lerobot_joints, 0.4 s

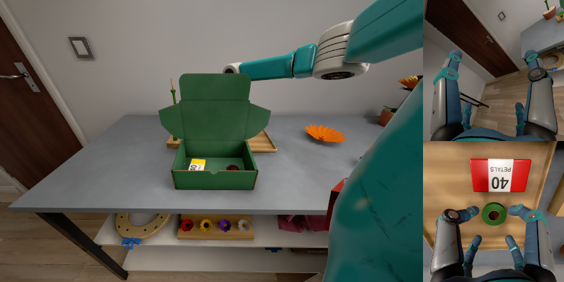R joints 37 57 -41 64 69 -76 7, 492 -512 55, 4 -1 -100, 100 1 4, 68, tips 0 -41 123, 41 0 123, 0 41 123, -41 0 123. L joints -31 16 76 141 -68 77 -123, 201 468 369, 93 -31 -18, -30 -95 5, 126, tips 0 73 123, 73 0 123, 0 -73 123, -73 0 123. Torso joints 538. Base. Head -44 34. Camera 139 -61 351, 60 -58 -56, -69 -72 0
{"right_j1.pos": 37.3, "right_j2.pos": 57.5, "right_j3.pos": -40.8, "right_j4.pos": 64.4, "right_j5.pos": 68.8, "right_j6.pos": -76.2, "right_j7.pos": 6.6, "right_grip.pos": 54, "right_thumb_x.pos": 0.0, "right_thumb_y.pos": -40.8, "right_thumb_z.pos": 123.0, "right_index_x.pos": 40.9, "right_index_y.pos": 0.0, "right_index_z.pos": 123.4, "right_middle_x.pos": 0.0, "right_middle_y.pos": 40.8, "right_middle_z.pos": 122.9, "right_ring_x.pos": -40.7, "right_ring_y.pos": 0.0, "right_ring_z.pos": 123.2, "left_j1.pos": -30.7, "left_j2.pos": 16.2, "left_j3.pos": 76.4, "left_j4.pos": 140.7, "left_j5.pos": -67.7, "left_j6.pos": 77.1, "left_j7.pos": -122.7, "left_grip.pos": 100, "left_thumb_x.pos": 0.0, "left_thumb_y.pos": 72.7, "left_thumb_z.pos": 123.1, "left_index_x.pos": 72.8, "left_index_y.pos": 0.0, "left_index_z.pos": 123.1, "left_middle_x.pos": 0.0, "left_middle_y.pos": -72.8, "left_middle_z.pos": 123.1, "left_ring_x.pos": -72.8, "left_ring_y.pos": 0.0, "left_ring_z.pos": 123.1, "t1.pos": 538.2, "forward.pos": 0.0, "left.pos": 0.0, "turn_left.pos": 0.0, "pan.pos": -43.9, "tilt.pos": 34.0}

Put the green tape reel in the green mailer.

{"right_j1.pos": 37.9, "right_j2.pos": 52.9, "right_j3.pos": -41.9, "right_j4.pos": 56.4, "right_j5.pos": 67.8, "right_j6.pos": -73.4, "right_j7.pos": 2.9, "right_grip.pos": 47, "right_thumb_x.pos": 0.0, "right_thumb_y.pos": -35.8, "right_thumb_z.pos": 123.0, "right_index_x.pos": 35.9, "right_index_y.pos": 0.0, "right_index_z.pos": 123.4, "right_middle_x.pos": 0.0, "right_middle_y.pos": 35.8, "right_middle_z.pos": 122.9, "right_ring_x.pos": -35.7, "right_ring_y.pos": 0.0, "right_ring_z.pos": 123.2, "left_j1.pos": -30.7, "left_j2.pos": 16.2, "left_j3.pos": 76.4, "left_j4.pos": 140.7, "left_j5.pos": -67.7, "left_j6.pos": 77.1, "left_j7.pos": -122.7, "left_grip.pos": 100, "left_thumb_x.pos": 0.0, "left_thumb_y.pos": 72.7, "left_thumb_z.pos": 123.1, "left_index_x.pos": 72.8, "left_index_y.pos": 0.0, "left_index_z.pos": 123.1, "left_middle_x.pos": 0.0, "left_middle_y.pos": -72.8, "left_middle_z.pos": 123.1, "left_ring_x.pos": -72.8, "left_ring_y.pos": 0.0, "left_ring_z.pos": 123.1, "t1.pos": 538.2, "forward.pos": 0.0, "left.pos": 0.0, "turn_left.pos": 0.0, "pan.pos": -43.8, "tilt.pos": 34.0}
